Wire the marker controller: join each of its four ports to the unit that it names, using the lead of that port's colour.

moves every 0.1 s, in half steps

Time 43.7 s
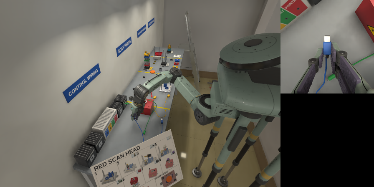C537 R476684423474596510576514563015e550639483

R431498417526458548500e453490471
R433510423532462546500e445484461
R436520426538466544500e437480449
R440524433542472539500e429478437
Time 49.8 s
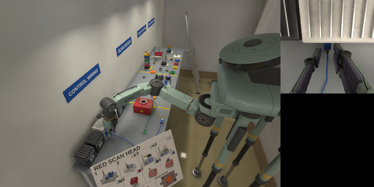C537 R440687397487599504531500595028e515642453

R542466505499526536500
R545478510494534546500
R545486510490536552500
R546494512488536552500
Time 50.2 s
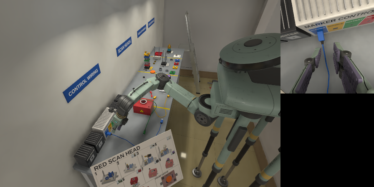C537 R449682399458590507549516585028e527639467

R548496512483534552500
R551496513478534547500
R557498513471536541500e552520544
R563502513463540516500
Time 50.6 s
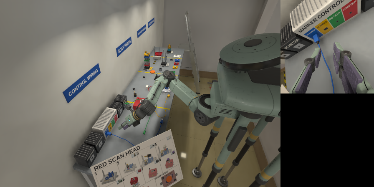C537 R460681401431571509558548566028e540642478

R566508514457540491500
R562510515458538469500
R557512513463536457500
R556512511466536454500
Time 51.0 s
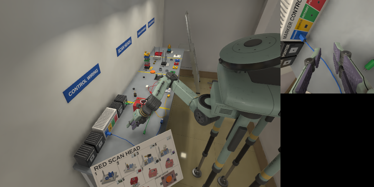C537 R473683404445583505580552531028e544648482

R558512510467538452500e504512505
R557512513472540452500e503506501
R557512513476540451500e503508503
R554510510480538452500e501506502
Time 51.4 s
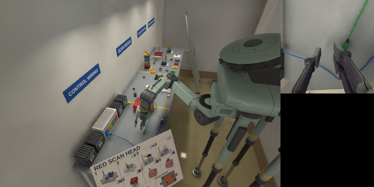C537 R486685407475597497597525497028e546651484

R549508507484534457500e507488502
R535516505490524470500e516472503
R518522505494514481500e514482504
R507516502
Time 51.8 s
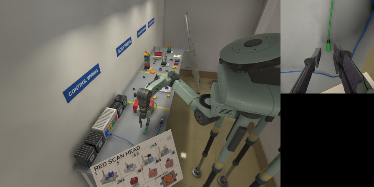C537 R493689409496600491597501477028e548648484

R502506499
hold
hold
R499516498500498500500
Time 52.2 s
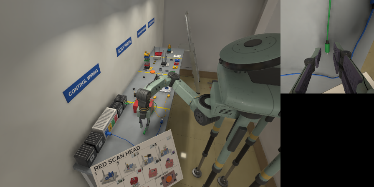C537 R493689409498600491597500477028e548648484

R499532498500496500500
R501538497
R500536500
R500530500
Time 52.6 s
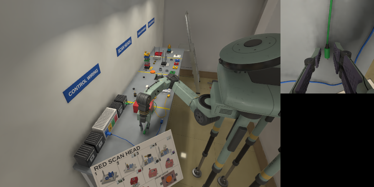C537 R493698408498600491598500478028e548653485

R500524500
R500514500
hold
R500502500502500499472
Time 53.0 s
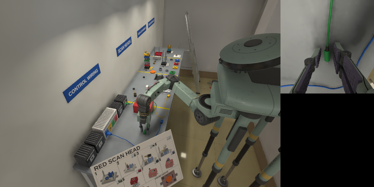C537 R493700408498600491598500478028e548654485

hold
hold
hold
hold
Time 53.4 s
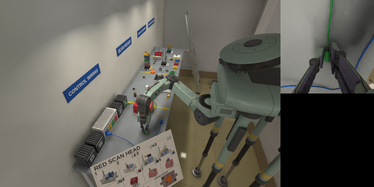C537 R493700408498600491598500478013e548654485

hold
hold
hold
R500478500e502482499
